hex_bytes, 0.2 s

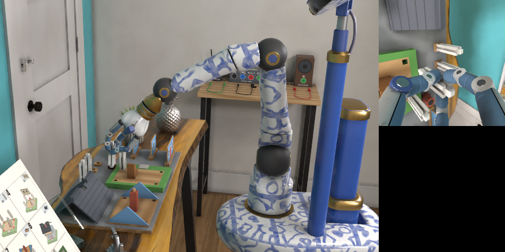R -222 613 1480, -65 76 -1, -61 -52 60, 14, tips 0 -10 147, 9 6 146, -22 13 144. Base. Camera 753, 1 34 94, 100 -3 0

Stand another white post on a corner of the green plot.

7F06EF8548028177F5FFF800800800800800800800800800800800800
